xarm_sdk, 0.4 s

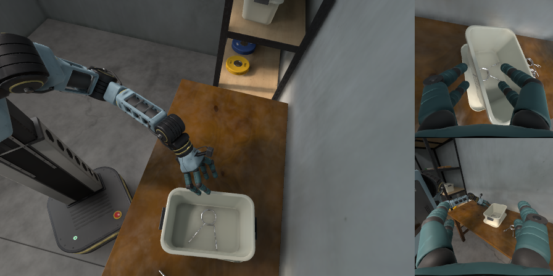R 337 -102 538, 9 99 -9, 99 -10 -7, 112, tips 19 -66 131, 19 66 131, -19 66 131, -19 -66 131. L 401 526 200, 71 19 -67, 53 -77 35, 55, tips 19 36 131, 19 -35 131, -19 -35 131, -19 35 131. Camera 559 368 884, -38 32 -87, 52 85 8
right.set_servo_cartesian([336.6, -102.3, 537.7, -140.5, -83.5, 45.1])
right.set_gripper_position(850)
right.move_thumb(18.6, -65.8, 131.2)
right.move_index(18.6, 65.7, 131.2)
right.move_middle(-18.6, 65.7, 131.2)
right.move_ring(-18.6, -65.7, 131.2)
left.set_servo_cartesian([401.5, 526.1, 200.2, 152.5, -40.5, 53.5])
left.set_gripper_position(419)
left.move_thumb(18.6, 35.9, 131.0)
left.move_index(18.6, -35.4, 131.3)
left.move_middle(-18.6, -35.4, 131.3)
left.move_ring(-18.6, 35.4, 131.3)

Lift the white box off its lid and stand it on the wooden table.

right.set_servo_cartesian([336.6, -102.1, 537.8, -140.8, -83.6, 45.4])
left.set_servo_cartesian([405.6, 527.6, 185.7, 152.5, -40.5, 53.5])
left.set_gripper_position(352)
left.move_thumb(18.6, 30.9, 131.0)
left.move_index(18.6, -30.4, 131.3)
left.move_middle(-18.6, -30.4, 131.3)
left.move_ring(-18.6, 30.4, 131.3)
